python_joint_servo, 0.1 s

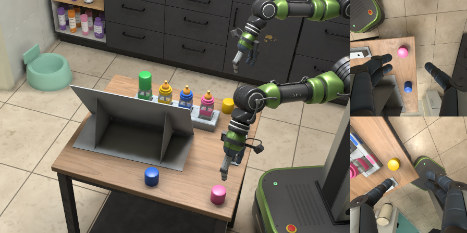R joints -7 -15 112 22 -63 145, 419 -141 194, 0 0 -100, -78 -62 0, 65, tips 0 -42 145, 12 41 146, -12 40 146. L joints 12 14 81 -29 -66 -133, 582 379 203, 0 1 -100, 58 82 1, 65, tips 0 42 145, 12 -41 146, -12 -41 146. Torso joints 844. Base. Camera 915 1320 1299, -12 -73 -68, -99 12 4
right.servo_j([-0.126, -0.258, 1.948, 0.385, -1.099, 2.524])
right.gripper.move(0.065)
right.move_thumb(0.000, -0.042, 0.145)
right.move_index(0.012, 0.041, 0.146)
right.move_middle(-0.012, 0.040, 0.146)
left.servo_j([0.213, 0.243, 1.421, -0.500, -1.156, -2.315])
left.gripper.move(0.065)
left.move_thumb(0.000, 0.042, 0.145)
left.move_index(0.012, -0.041, 0.146)
left.move_middle(-0.012, -0.041, 0.146)
torso.move(0.844)
base.move(0.000, 0.000, 0.000)

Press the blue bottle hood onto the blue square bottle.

right.servo_j([-0.124, -0.257, 1.946, 0.386, -1.100, 2.522])
right.move_middle(-0.012, 0.041, 0.146)
left.servo_j([0.212, 0.244, 1.420, -0.501, -1.156, -2.314])
left.gripper.move(0.066)
left.move_middle(-0.012, -0.041, 0.147)
base.move(0.023, 0.050, -0.119)
